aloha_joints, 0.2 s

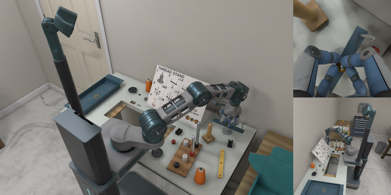R joints 64 -36 61 54 -16 71 1, 587 -339 84, -6 13 -99, 97 -23 -8, 22, tips 0 -17 152, 8 0 148, 0 24 157, -25 0 157. Torso joints 580. Base. Camera -483 -707 1206, 56 52 -65, 64 -76 -7
[1.118, -0.635, 1.060, 0.943, -0.272, 1.237, 0.010, 0.13, 0.000, -0.017, 0.152, 0.008, 0.000, 0.148, 0.000, 0.024, 0.157, -0.025, 0.000, 0.157, 0.580, 0.000, 0.000, 0.000]

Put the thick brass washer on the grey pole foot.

[1.117, -0.635, 1.060, 0.942, -0.272, 1.237, 0.010, 0.12, 0.000, -0.021, 0.154, 0.016, 0.000, 0.152, 0.000, 0.013, 0.152, -0.013, 0.000, 0.152, 0.580, 0.000, 0.000, 0.000]
